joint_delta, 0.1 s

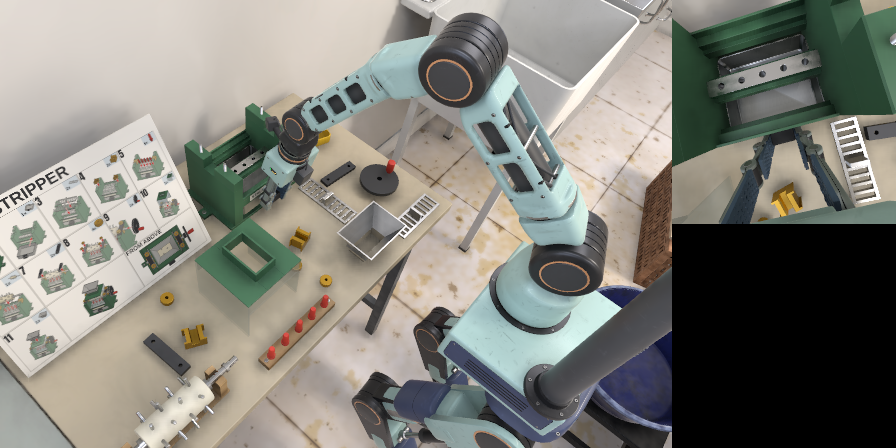R joints -18 41 -10 104 11 23 1, 580 83 808, 23 0 -97, 0 -100 0, 35. Torso joints 319. Base. Camera 69 656 1749, 31 -52 -80, -75 -65 13

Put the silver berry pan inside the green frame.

R498501502515502468501465 B500500500
